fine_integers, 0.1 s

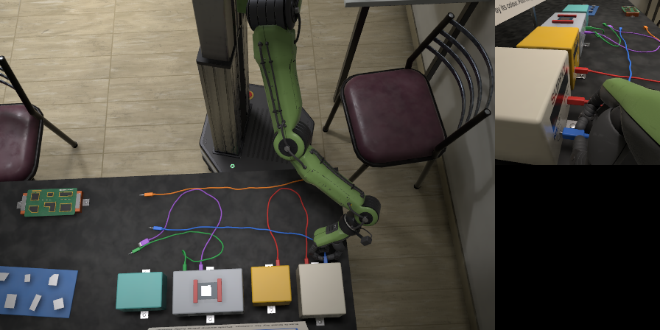R 327 -630 28, 12 -52 -85, -99 -8 -10, 0, tips 14 36 106, 19 57 109, 6 46 62, -10 44 56. Base. Camera 179 -935 1471, -9 36 -93, 98 19 -2
32741,-63040,2814,20051,-18973,6658,35,1430,3592,10603,1855,5688,10932,649,4565,6211,-1016,4366,5586,0,0,0

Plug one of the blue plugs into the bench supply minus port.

33062,-63580,3091,20024,-18992,6834,0,1994,5666,9306,2311,3552,9323,651,4569,6206,-1014,4363,5593,10,-1,1
